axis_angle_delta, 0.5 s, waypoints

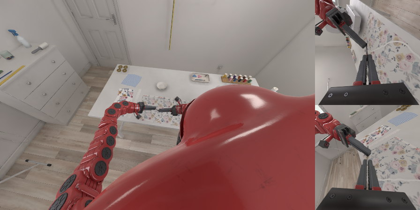R 455 -300 147, 69 56 -46, 34 -81 -49, 4. L 502 -275 143, -27 -84 -48, -4 51 -86, 4. Camera 140 -43 844, 44 -32 -84, -59 -81 0

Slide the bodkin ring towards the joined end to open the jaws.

right position: 0.0 0.0 0.0; rotation: 0.00 -0.48 -0.88 0.1; gripper: 0.0
left position: 1.0 0.3 0.2; rotation: 0.35 -0.73 0.58 0.2; gripper: 0.5
